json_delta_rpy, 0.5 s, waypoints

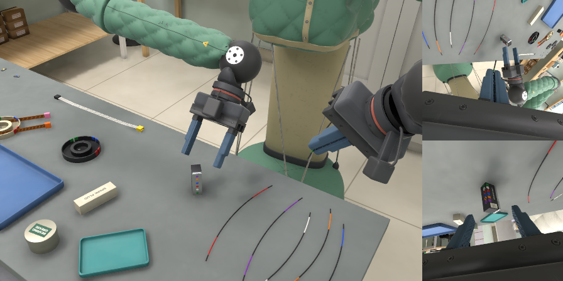R 800 29 81, 67 -8 -74, 12 99 1, 68. L 859 267 228, -25 -63 -73, 9 -77 63, 1. Camera 1400 356 611, -72 -37 -58, -46 89 0

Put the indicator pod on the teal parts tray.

{"right": {"position": {"x": 2.7, "y": 18.0, "z": -9.8}, "rotation": {"roll": -1.3, "pitch": -8.4, "yaw": -42.6}, "grip": 0.54}, "left": {"position": {"x": 0.1, "y": -0.1, "z": 0.2}, "grip": 0.03}}
